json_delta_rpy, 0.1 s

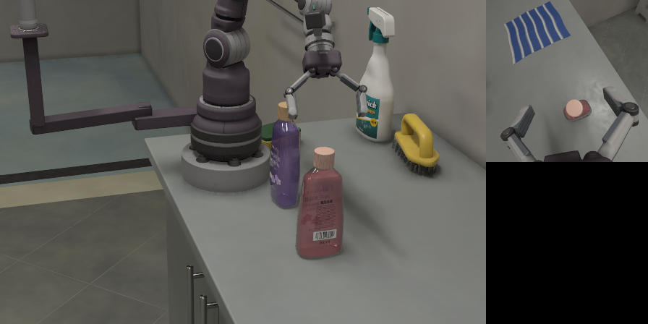R 329 63 230, 69 -12 -72, -17 -99 0, 92. Camera 1335 -375 639, -87 27 -40, 29 96 1

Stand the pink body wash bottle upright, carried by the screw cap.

{"arm": {"position": {"x": -1.1, "y": 0.1, "z": -8.0}, "grip": 0.74}}
